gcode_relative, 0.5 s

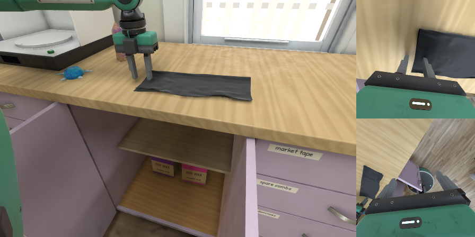R 642 -16 1156, 0 0 -100, 0 -100 0, 110. L 361 496 905, 2 -2 -100, 75 -66 3, 38. Camera 219 -20 1133, 36 71 -61, 88 -47 -2

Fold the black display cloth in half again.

T2 G91 G1 X-0.5 Y-0.4 Z-10.3
